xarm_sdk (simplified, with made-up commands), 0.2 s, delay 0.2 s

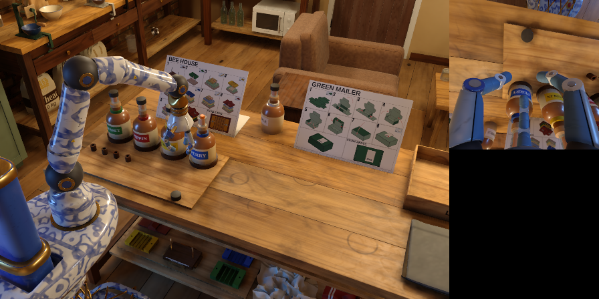R 432 -211 199, 1 0 -100, 36 93 0, 49, tips 0 -32 146, 28 16 146, -28 16 146. Base. Camera -624 -884 1118, 72 34 -60, 43 -90 0
arm.set_servo_cartesian([432.0, -210.9, 199.4, 179.9, 0.7, 159.0])
arm.set_gripper_position(292)
arm.move_thumb(0.0, -32.2, 146.4)
arm.move_index(28.4, 16.2, 146.2)
arm.move_middle(-28.0, 16.0, 146.5)
base.move(0.0, 0.0, 0.0)

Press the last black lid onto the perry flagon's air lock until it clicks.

arm.set_servo_cartesian([370.2, -214.2, 125.7, 180.0, 0.2, 158.9])
arm.set_gripper_position(293)
arm.move_thumb(0.0, -32.3, 146.4)
arm.move_index(28.8, 16.6, 146.3)
arm.move_middle(-28.0, 16.1, 146.4)
base.move(0.2, 0.0, 0.0)
